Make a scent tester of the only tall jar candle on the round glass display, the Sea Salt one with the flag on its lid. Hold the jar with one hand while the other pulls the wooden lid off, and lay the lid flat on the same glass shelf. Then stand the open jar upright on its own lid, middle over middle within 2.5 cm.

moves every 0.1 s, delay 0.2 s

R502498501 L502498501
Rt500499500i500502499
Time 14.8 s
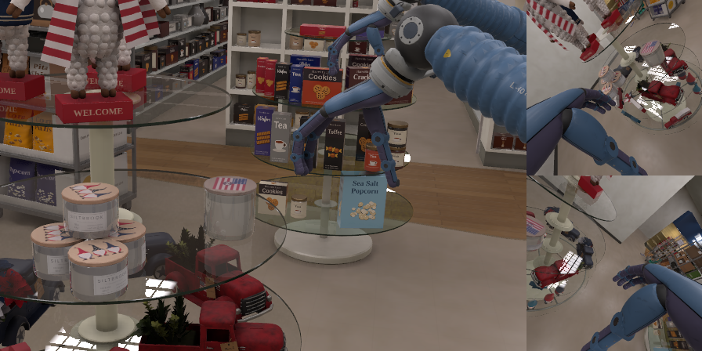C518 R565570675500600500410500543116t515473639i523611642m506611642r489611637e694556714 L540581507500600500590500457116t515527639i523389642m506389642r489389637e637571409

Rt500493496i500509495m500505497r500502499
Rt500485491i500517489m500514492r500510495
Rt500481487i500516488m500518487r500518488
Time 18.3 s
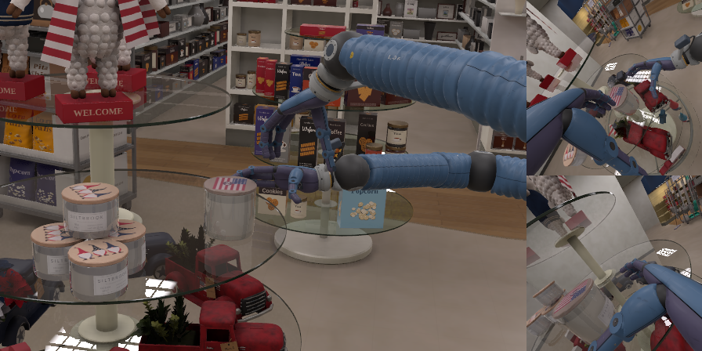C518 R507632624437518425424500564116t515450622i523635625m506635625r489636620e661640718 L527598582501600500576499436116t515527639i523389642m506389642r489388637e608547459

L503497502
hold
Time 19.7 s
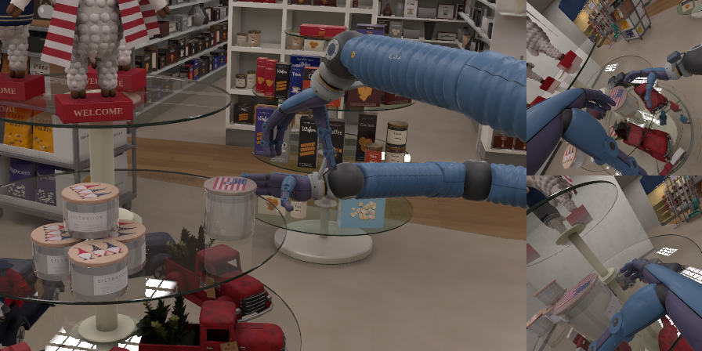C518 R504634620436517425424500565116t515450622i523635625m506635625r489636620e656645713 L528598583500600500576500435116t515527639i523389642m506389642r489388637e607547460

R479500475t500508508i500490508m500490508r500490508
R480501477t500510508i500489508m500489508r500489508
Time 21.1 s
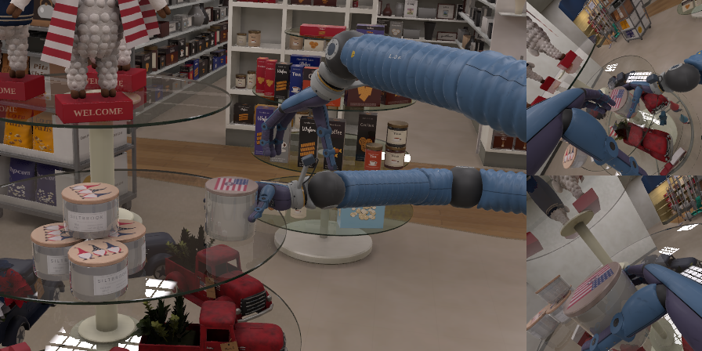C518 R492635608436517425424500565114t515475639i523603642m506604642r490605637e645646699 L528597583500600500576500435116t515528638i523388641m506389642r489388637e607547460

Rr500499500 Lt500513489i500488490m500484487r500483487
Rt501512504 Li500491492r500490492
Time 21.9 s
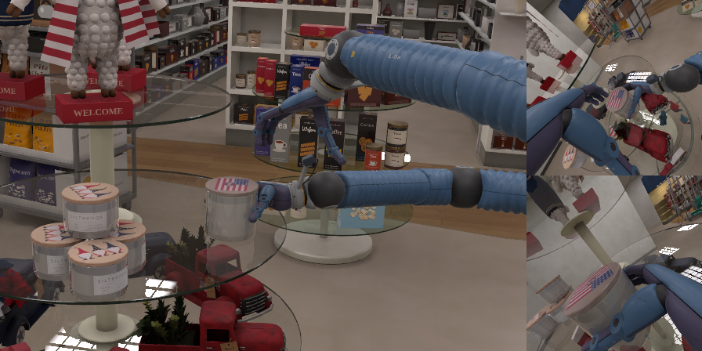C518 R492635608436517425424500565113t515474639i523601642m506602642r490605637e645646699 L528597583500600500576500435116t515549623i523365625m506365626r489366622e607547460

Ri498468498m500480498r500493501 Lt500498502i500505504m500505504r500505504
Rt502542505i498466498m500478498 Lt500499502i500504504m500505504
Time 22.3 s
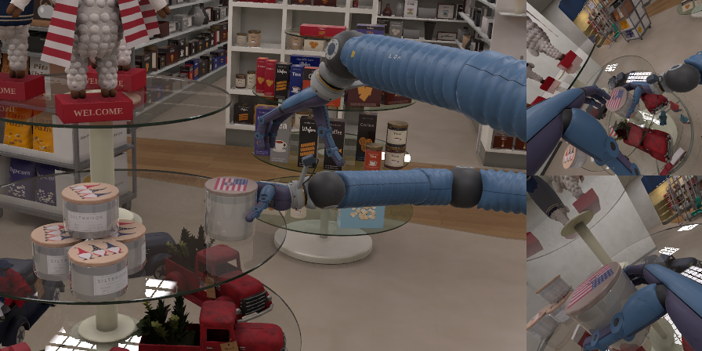C518 R492635608436517425424500565106t515482641i523602642m506603642r489605638e645646699 L528597583500600500576500435116t515545627i523372631m506372631r489373628e607547460

Lt500497502i500503501m500502501
Lt500499500i500501500m500499500
Lt500499501m500499500
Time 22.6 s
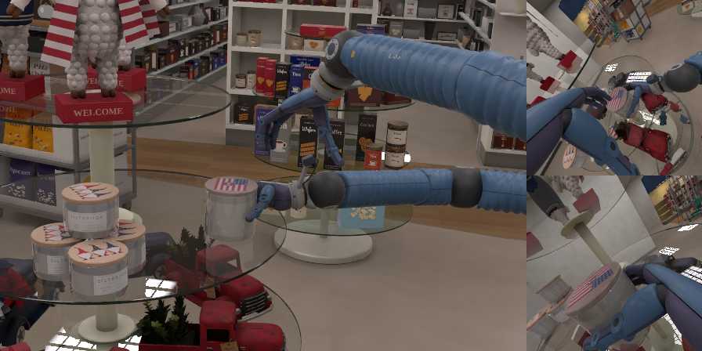C518 R492635608436517425424500565105t515482641i523602642m506603642r489604638e645646699 L528597583500600500576500435116t515542630i523376633m506376633r489374629e607547460

R503494502 L500500506i500499500
R505489503 L497502513e486507513
R511486506500500500500e504489507 L493505524499501500500e477513521
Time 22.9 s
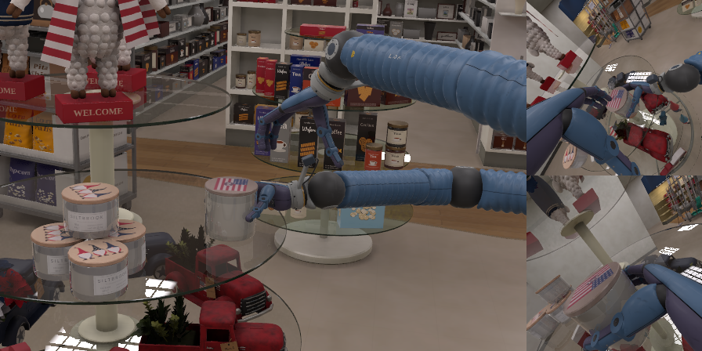C518 R492635608436517425424500565105t515482641i523602642m506603642r489604638e645646699 L528597583500600500576500435116t515542630i523376633m506375633r489374629e607547460

R517484509 L490508532e472516528
R526485514 L489509538e471517533
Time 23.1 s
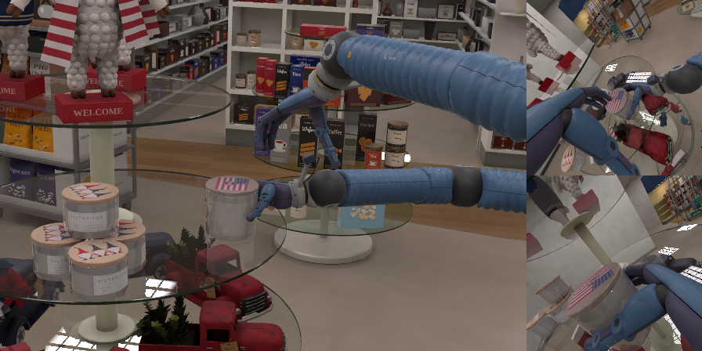C518 R493634608436517425424500565105t513482641i523602642m506603642r489605638e645645700 L526598587500600500576500435116t515541631i523375633m506374633r489375629e606547462

R533489518t506540505m500478498 L489509539500500500500e471519535
R536491520 L489510538e471521535
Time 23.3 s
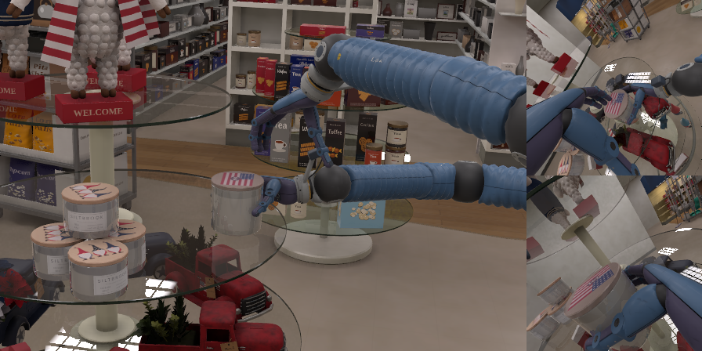C518 R496632610436517425424500565105t513482641i523602642m506603642r489604638e647643703 L523601594500600499576499435116t515541631i523375633m506374633r489375629e601550468

R534494518 L488511538e476517537
R526494514 L487512536e480513538
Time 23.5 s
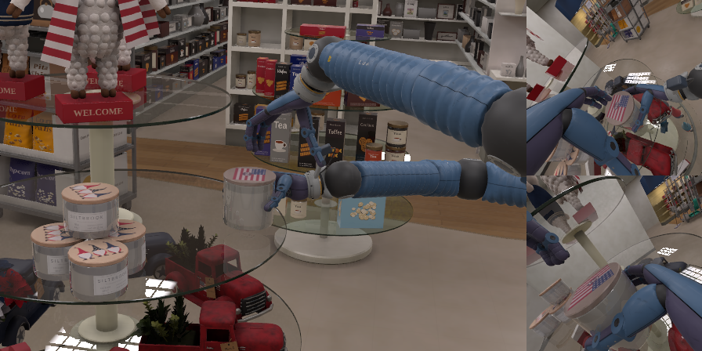C518 R503631614435517426425500566105t513482641i522602642m505603642r489604638e652643708 L521603602501600499576499435116t515541631i523375633m506374633r489375629e595553474

R519496509 L489513535e476523536
R511495505 L491511529e473534527
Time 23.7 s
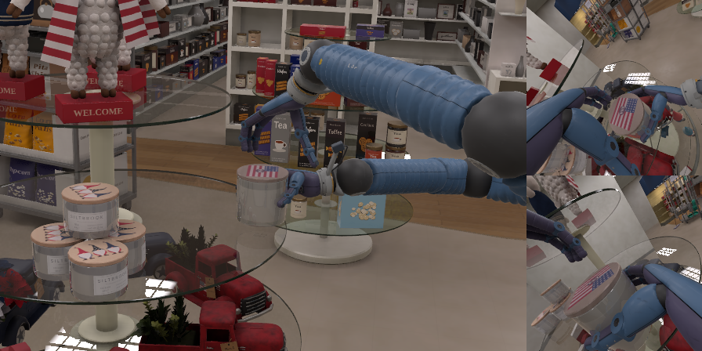C518 R510630618435517426425500566105t514482641i522602642m505602642r489604638e657643714 L518606610501600499576499435116t515541631i523375633m506374633r489375629e591556481

L493510520e473539520
L497504510e482528512
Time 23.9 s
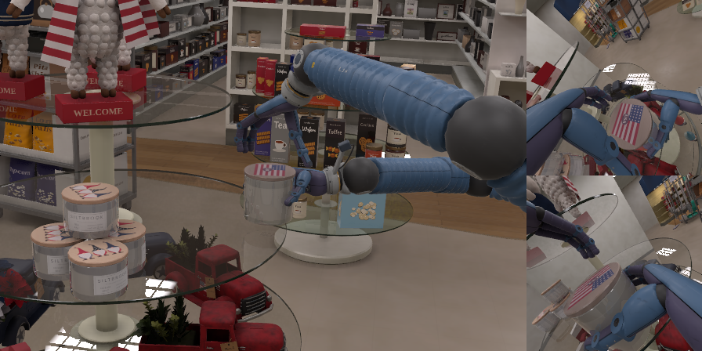C518 R513630620435517426424500566105t514482641i522602642m505602642r489604638e660643717 L516609617501600499575499434116t515541631i523375633m506374633r489375629e587559488

L500500503
hold
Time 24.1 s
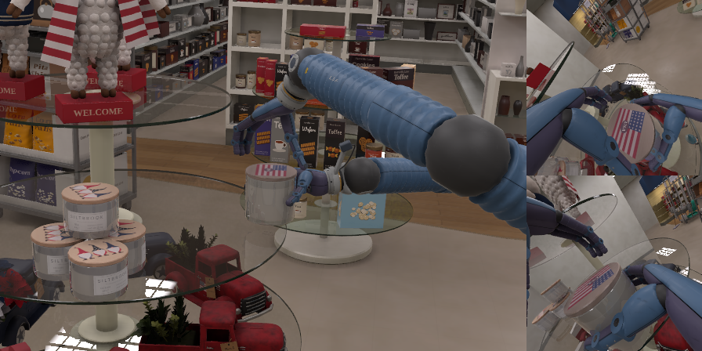C518 R513630620436517425424500565105t514482641i522602642m505602642r489604638e661643717 L514611621501600499576499435116t515541631i523375633m506374633r489375629e582567492

hold
L503498501
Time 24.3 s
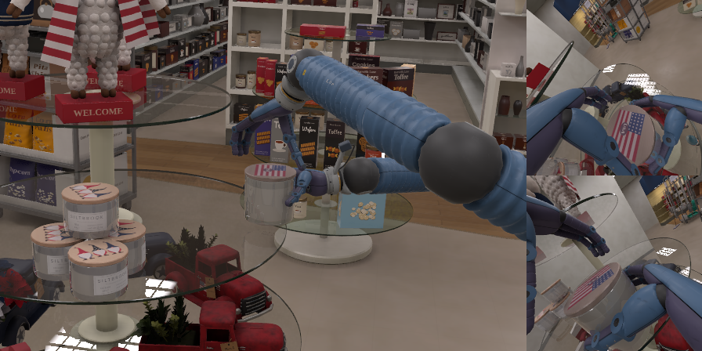C518 R513630620436517425424500565105t514482641i522602642m505602642r489604638e661643717 L513611621501600500576499435116t515541631i523375633m506374633r489375629e580570492

hold
hold
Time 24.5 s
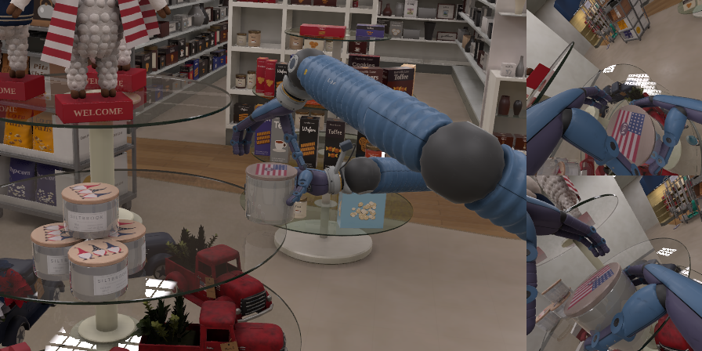C518 R513630620436517425424500565105t514482641i522602642m505602642r489604638e661643717 L514611621500600500576500434116t515541631i523375633m506374633r489375629e580569492

R501497501 L501498501
L502498501
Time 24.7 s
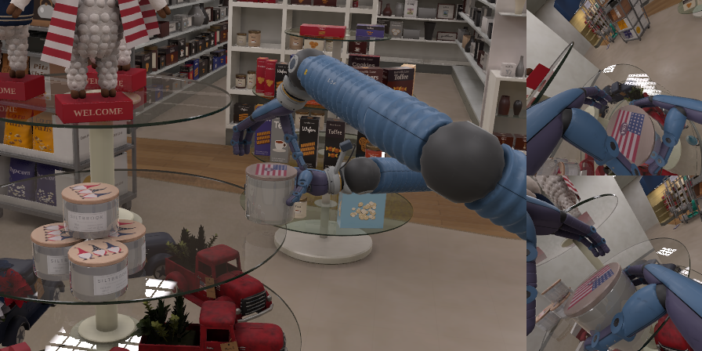C518 R513630620436517425424500565105t514482641i522602642m505602642r489604638e661643717 L514611621500600500576499435116t515541631i523375633m506374633r489375629e580569492

hold
hold
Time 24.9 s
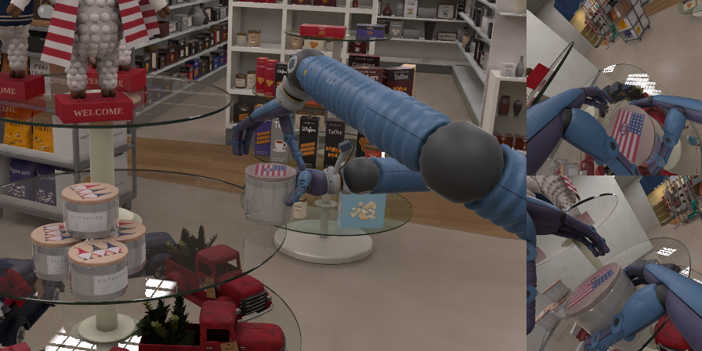C518 R513630620436517425424500565105t514482641i522602642m505602642r489604638e661643717 L513611621500600500576499435116t515541631i523375633m506374633r489375629e580570492

L502498500
hold
R502497500 L502500500t500497502i500503502m500503502r500502502
L503504499t500494503i500506504m500507504r500506504
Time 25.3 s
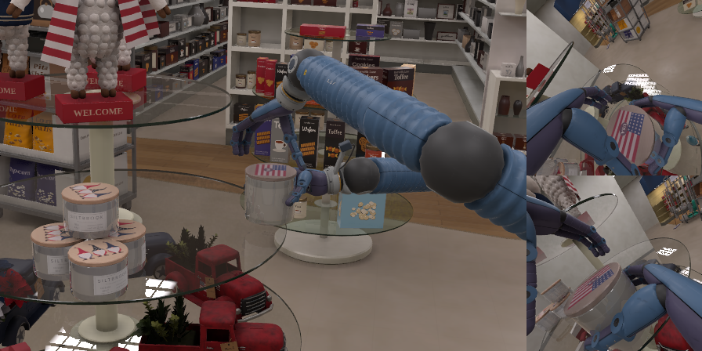C518 R513630620436517425424500565105t514482641i522602642m505602642r489604638e661643717 L514611621500600500576499435116t515541631i523375633m506374633r489375629e580569492

L503508499t500490505i500509506m500510506r500509506
Rt505539505i499466498r501492500 L503510498t500490506i500511507m500511507r500511506
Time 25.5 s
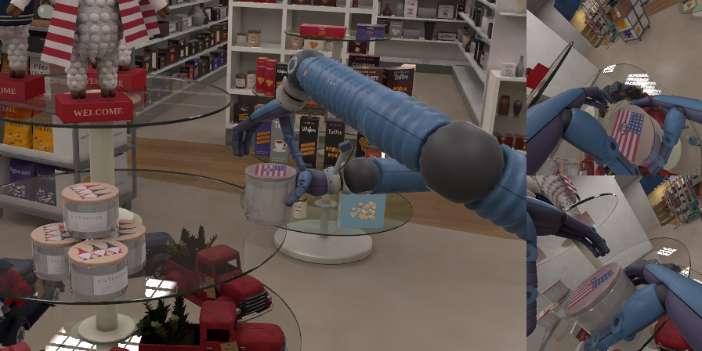C518 R513630620436517425424500565105t514482641i522602642m505602642r489604638e661643717 L514612621500600500576499435116t515540632i523376634m506376634r489375630e580570492

L503509499501500500500t500494504i500511505m500511505r500511505
Li500511503m500511503r500511503
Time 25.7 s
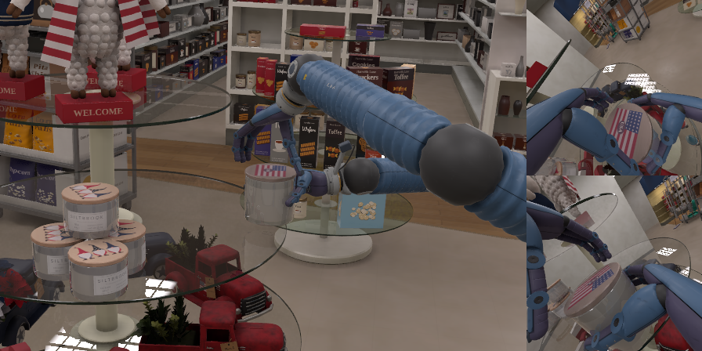C518 R513630620436517425424500565105t514482641i522602642m505602642r489604638e660644717 L514614621500600500576499435116t515534635i523382638m506383638r490382634e580570492

Lt500498501i500511501m500511501r500511501
Lt500495502i500511500m500511500r500510500
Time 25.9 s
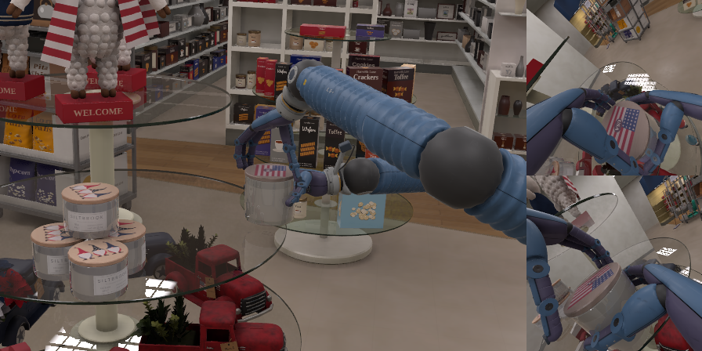C518 R513630620436517425424500565105t515482641i522601642m505602642r489604638e660643717 L514617621501600500576500435116t515529638i523389642m506390642r490389637e580571491

Lt500493503i500499500m500499500r500505500
Lt499491503r500504500
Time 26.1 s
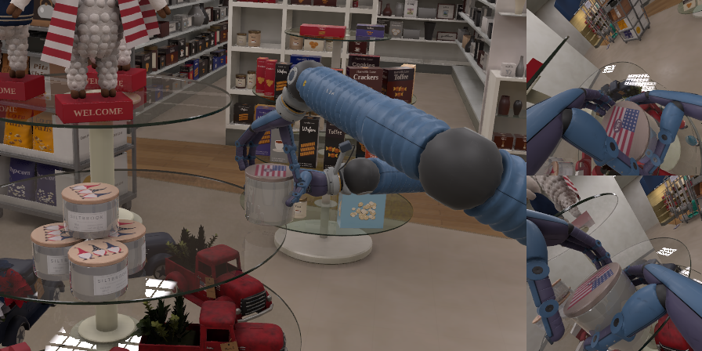C518 R513630620436517425424500565105t514482641i522601642m505602642r489603638e660643717 L514617621500600500576500435116t516528638i523395642m506395642r490396637e580571490

Lt499492502m500496500
Lt500495501r500501500
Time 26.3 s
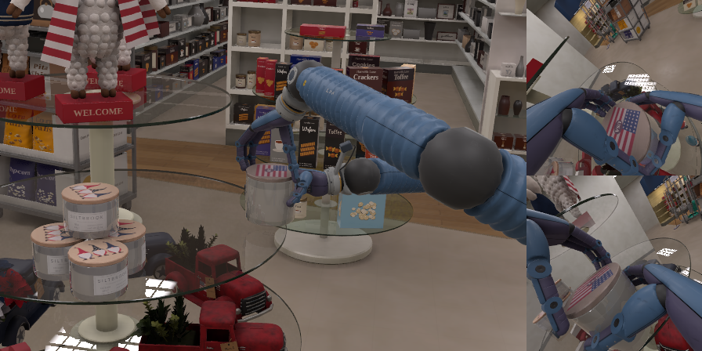C518 R513630620436517425424500565105t514481641i522601642m505602642r489603638e661644717 L514617621500600500576500435114t516524640i523395642m506395642r490399637e580571491

Lt500492501i500508500m500507500
Lt500477504i499517501m500512500r500503501
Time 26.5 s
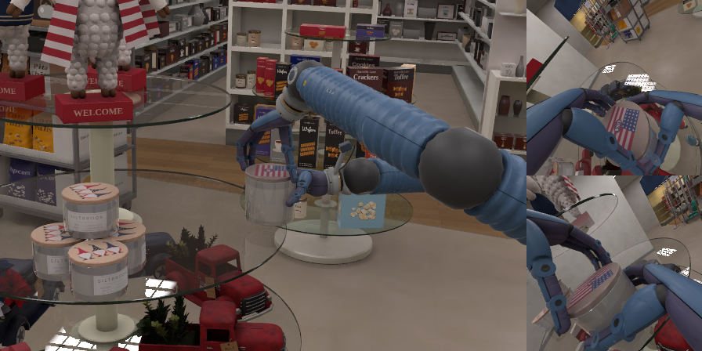C518 R513630620436517425424500565105t514482641i522601642m505602642r489603638e661644717 L514616621501600500576500435113t515520641i523393642m506393642r489399637e580571490

Lt501463504i499524500m500515499r500506501
Lt501463504i499523501m500513500
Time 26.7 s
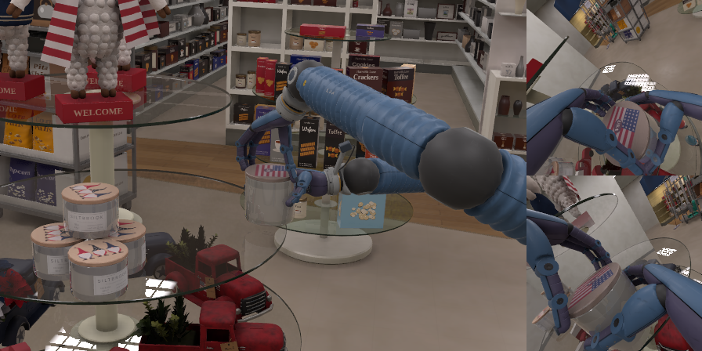C518 R513630620436517425424500565105t514481641i522601642m505602642r489603638e660644717 L514616621501600500576500435110t515520640i523395642m506394642r489399637e580571490

Lm500513500
Lt502456501i498528500m500517499r501507500
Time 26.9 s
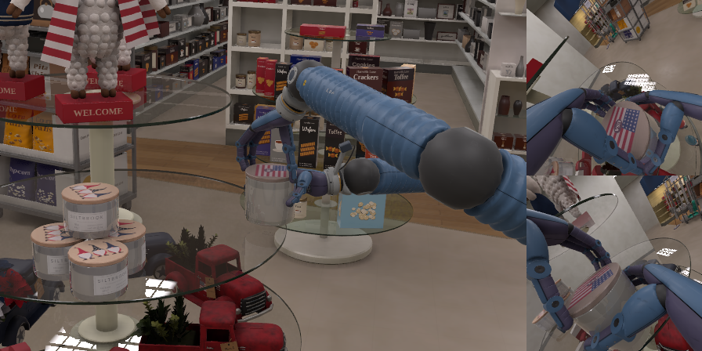C518 R513630620436517425424500565105t515481641i522601642m505601642r489603638e661644717 L514616621501600500576500435106t514517642i523396642m506395642r489400638e580571491

Li498529500
hold
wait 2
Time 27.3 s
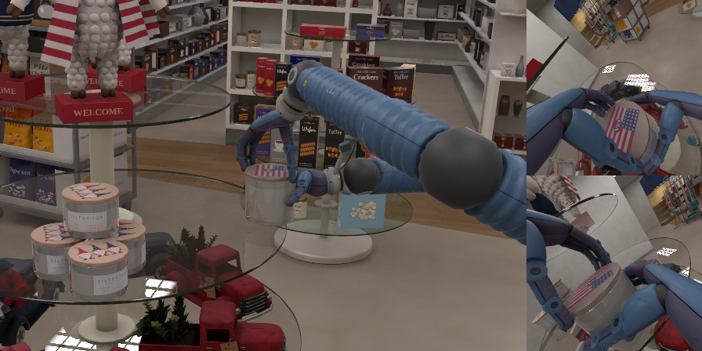C518 R513630620436517425424500565105t515482641i522601642m505602642r489603638e661644717 L514616621501600500576500434105t515515642i523395642m506395642r489399638e580571490

L503497501
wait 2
Rt504538506m501480498r500492501 L502494501
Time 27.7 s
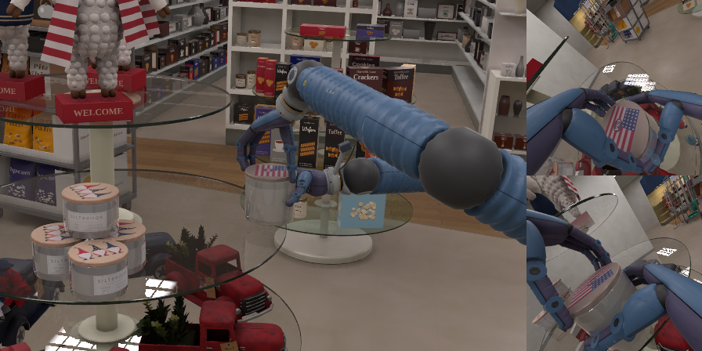C518 R513630620436517425424500565105t514482641i522601642m505602642r489603638e661644717 L514616621501600500576500434105t515515642i523395642m506394642r489399638e580571490

L502492501
L502491501
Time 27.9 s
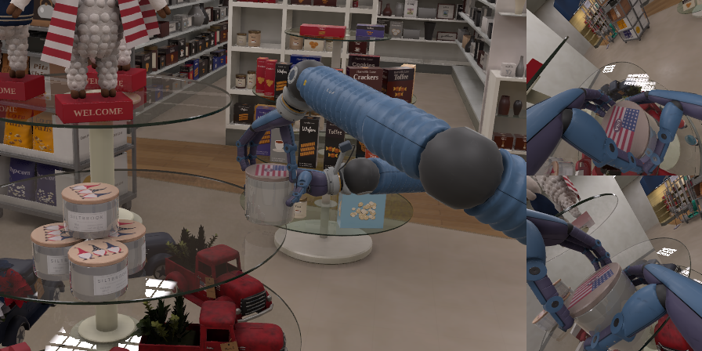C518 R513630620436517425424500565105t514482641i522601642m505602642r489603638e661644717 L514616621501600500576500434105t515515642i523395642m506394642r489399638e580571490

L502492500t502459501i498531500m500519500
L502490500e497504506
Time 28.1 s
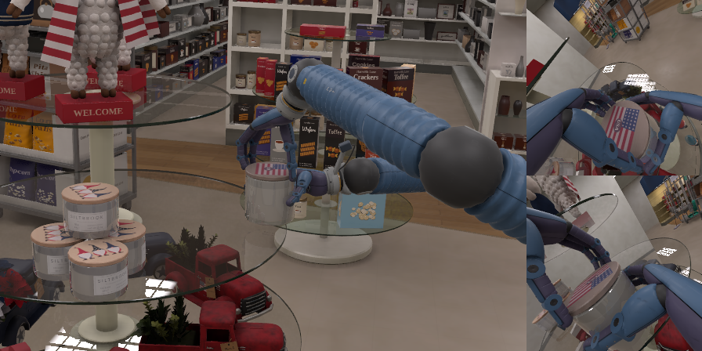C518 R513630620436517425424500565106t515480641i522601642m505601642r488603638e661644717 L514615621501600500576500434105t515515642i523394642m506394642r489399637e580571491

L502488500
L502488500
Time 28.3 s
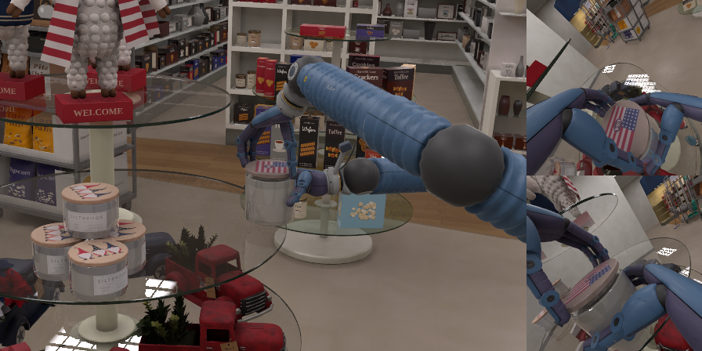C518 R513630620436517425424500565106t515480641i522600642m505601642r488603638e660644717 L514614621501600500576500435105t515515642i523394641m506394642r489399637e580570491

L503488500
hold
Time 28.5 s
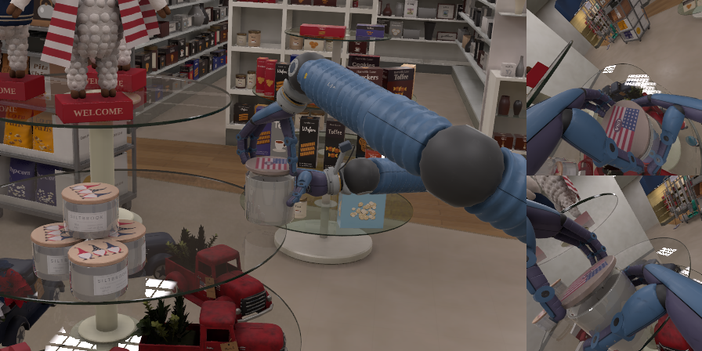C518 R513630620436517425424500565106t515480641i522600642m505601642r488603638e660644717 L514612621500600500576500434105t515515642i523395642m505394642r489399637e580570491

L502495500
hold
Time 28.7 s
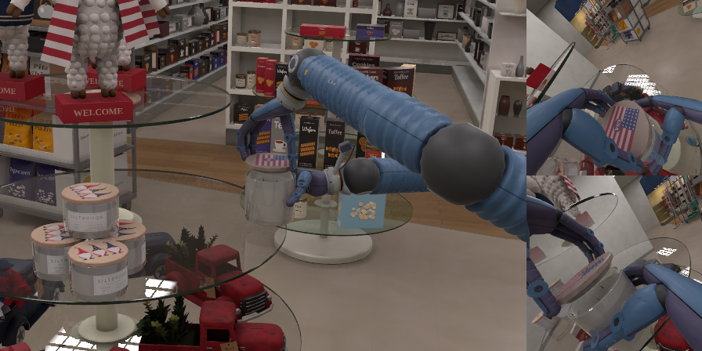C518 R513630620436517425424500565106t515480641i522600642m505601642r488603638e660644717 L514610621501600500576500434105t515515642i523395642m505394642r489399637e580570491

hold
L502498501
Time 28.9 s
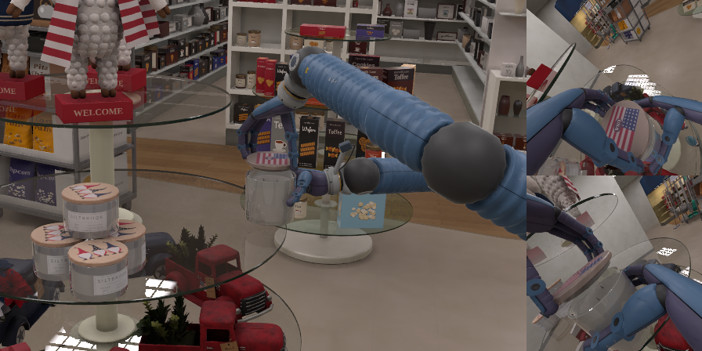C518 R513630620436517425424500565106t515480641i522600642m505601642r488603638e660644717 L514610621500600500576500435105t515515642i523395642m505394642r489399637e581569491

hold
L502498499t500460501i498532500m501519500
L501498493
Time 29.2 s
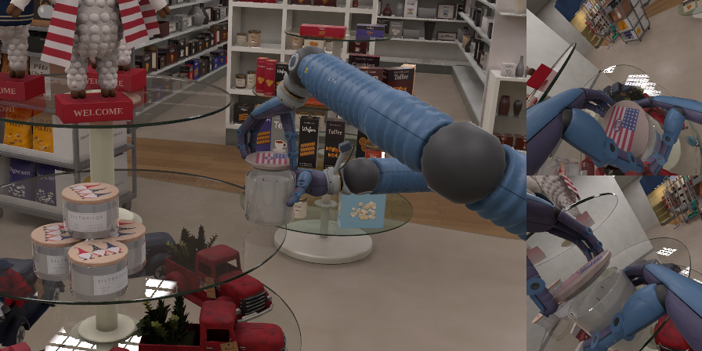C518 R513630620436517425424500565106t515480641i522600642m505601642r488603638e660644717 L514610621501600500576500435105t515515642i523395642m505394642r489399637e581569491

L498499485
L495499472499500500500
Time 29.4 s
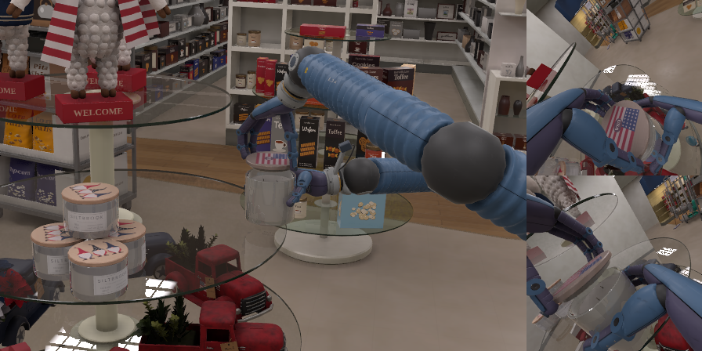C518 R513630620436517425424500565106t515480641i522600642m505601642r488603638e660644717 L514610620500600500576500435105t515515642i523395642m506394642r489399637e581569491

L493500462e500511475
L492501454e501513469
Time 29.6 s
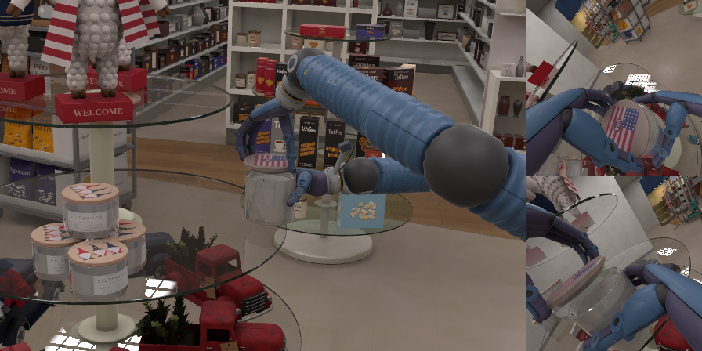C518 R513630620436517425424500565106t515480641i522600642m505601642r488603638e660644717 L513610616500600500576500435105t515515642i524395642m506394642r489399637e581570489

L491502452e502514468
L489504455499500500500e502514472
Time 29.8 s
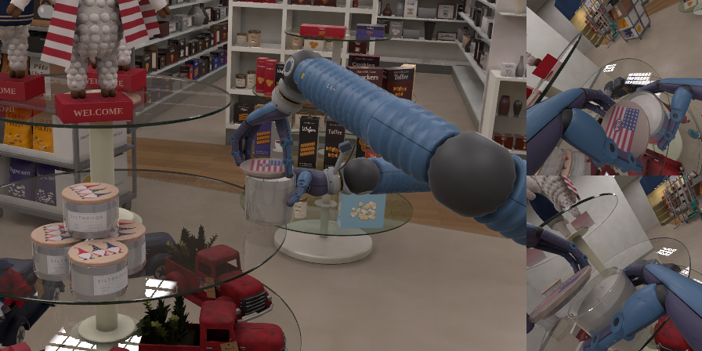C518 R513630620436517425424500565106t515480641i522600642m505601642r488603638e660643717 L511611608500600500576499435105t515515642i524395642m506394642r489399637e581571483

L488507461e500515478
L485514471e498515486
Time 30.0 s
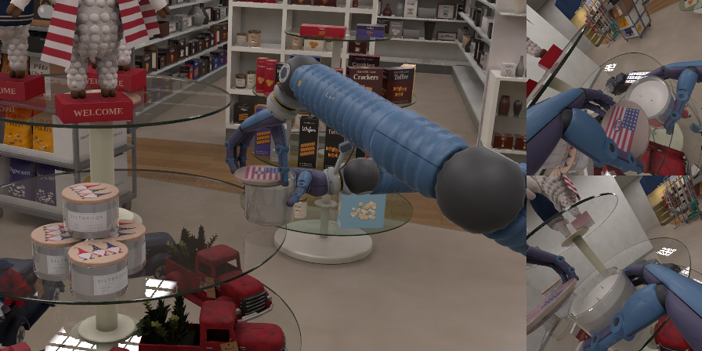C518 R513630620436517425424500565106t515480641i522600642m505601642r488603638e661644717 L508612597500600500576499435105t515515642i524395642m506394642r489399637e582574474

L483520480
L480527490499500500500e495507504
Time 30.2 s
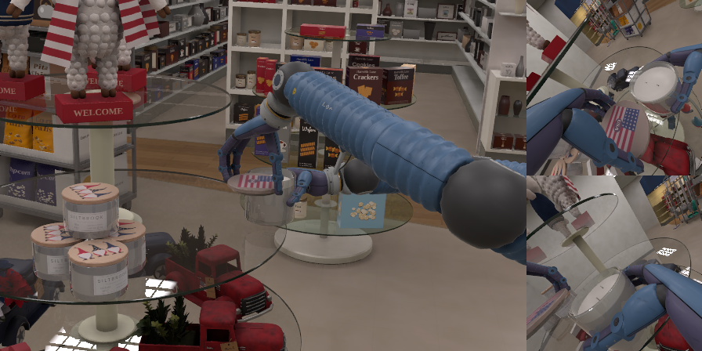C518 R513630620436517425424500565106t515480641i522600642m505601642r488603638e661643717 L505614589500600499576499435105t515515642i524395642m506394642r489399637e583576469

L477532496e493505511
R503495501 L476534501t502461501i497532500
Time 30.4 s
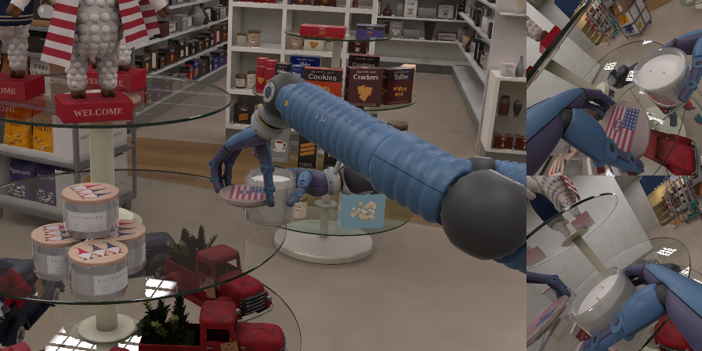C518 R513630620436517425424500565106t515480641i522600642m505601642r488603638e661644717 L501619586501600499576499435105t515515642i524395642m506394642r489399637e583579466

L477535502
Rt503539506r501493501 L481530501
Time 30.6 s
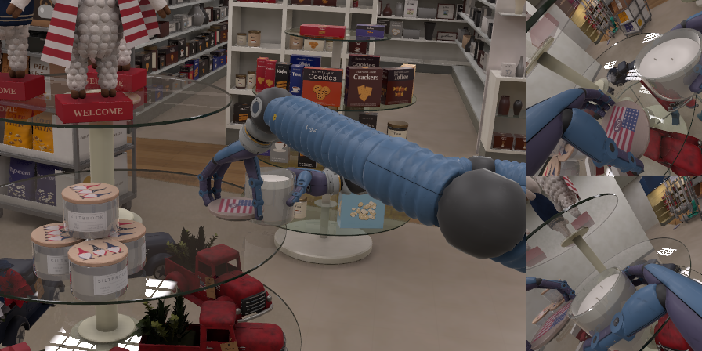C518 R513630620436517425424500565106t515480641i522600642m505601642r488603638e661643717 L495627585501600498576498435105t515515642i524395642m506394642r489399637e582579467

R502496500 L486524500
L493516501
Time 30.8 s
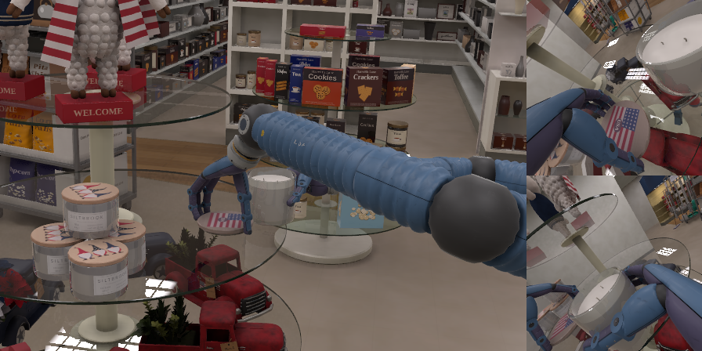C518 R513630620436517425424500565106t515480641i522600642m505601642r488603638e661643718 L490635586501600498576498435105t515515642i523395642m506394642r489399637e580582470

L498512501e496504508
L501509501e498500507
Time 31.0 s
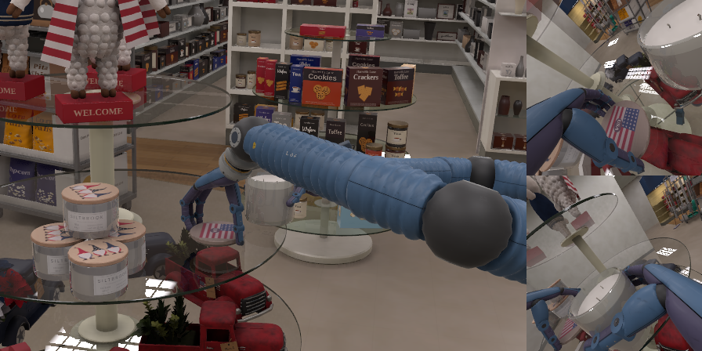C518 R513630620436517425424500565106t514480641i522600642m505601642r489603638e661643717 L487640586501600498576498435105t516515642i523395642m506394642r489399637e578584471

L502508501e499498507
L502504501
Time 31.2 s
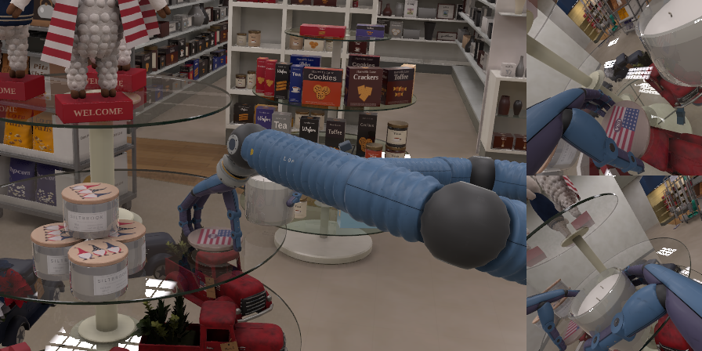C518 R513630620436517425424500565106t514480641i522600642m505601642r489603638e661643718 L487643586501600498576498435105t516515642i523395642m506394642r489399637e578585472

hold
Lt500462501
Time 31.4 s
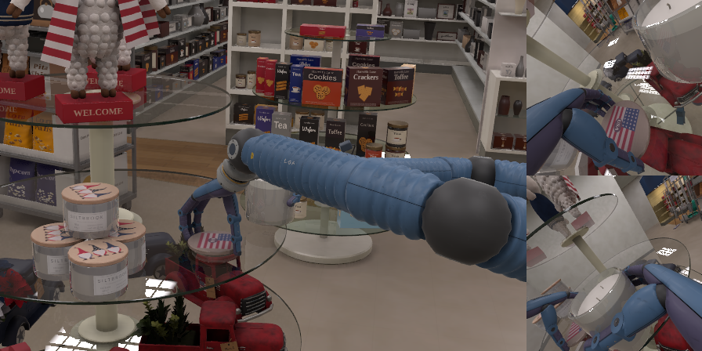C518 R513630620436517425424500565106t514480641i522600642m505601642r489603638e661644718 L487645586501600498576498435105t516515642i523395642m506394642r489399637e578584472

hold
hold
hold
